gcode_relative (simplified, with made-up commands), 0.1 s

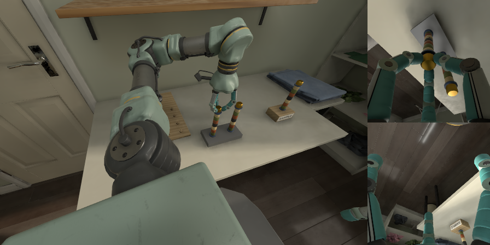R 451 -34 227, 0 0 -100, 0 100 0, 142, tips 0 -82 147, 71 41 147, -71 41 147. L 344 417 199, 0 0 -100, 14 99 0, 20, tips 0 17 147, 15 -10 146, -16 -9 147. Base. Head 67 46. Camera 56 77 551, 26 64 -72, 92 -38 0

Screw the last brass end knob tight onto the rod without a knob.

T2 G91 G1 X0.0 Y0.0 Z0.0 A0.4 B-0.1 C-11.9 S5.4
